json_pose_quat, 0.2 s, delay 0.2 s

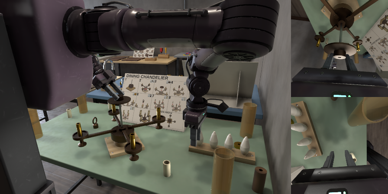R 275 -421 917, 0 0 -100, -99 16 0, 34. L 350 -75 1035, -2 -71 -71, 100 -3 0, 38. Base. Camera -360 -500 1308, 87 36 -33, 37 -93 -5
{"right": {"position": [0.275, -0.421, 0.917], "rotation": [0.002, 0.649, -0.761, 0.000], "gripper": 0.034}, "left": {"position": [0.350, -0.075, 1.035], "rotation": [0.266, 0.663, 0.644, -0.275], "gripper": 0.038}, "base": [0.000, 0.000, 0.000]}

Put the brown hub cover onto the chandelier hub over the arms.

{"left": {"position": [0.350, -0.076, 1.028], "gripper": 0.029}}
